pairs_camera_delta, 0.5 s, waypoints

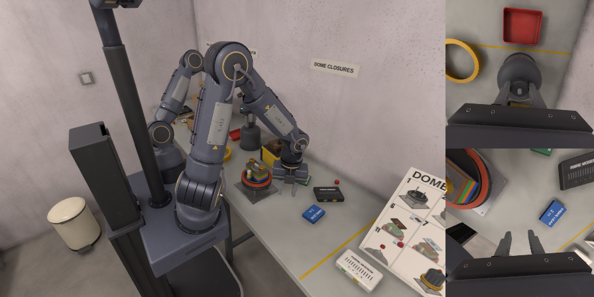R 232 157 784, 6 84 54, 97 8 -24, 35. L 154 -137 1206, 7 84 54, 86 -33 39, 38. Base. Camera 1548, -7 -84 -54

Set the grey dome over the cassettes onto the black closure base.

L: position x=-1 y=-10 z=-8 rotation rx=-0.1 ry=-0.3 rz=+0.0 grip=-10 | base forward=+0 left=+0 turn_left=+0.0
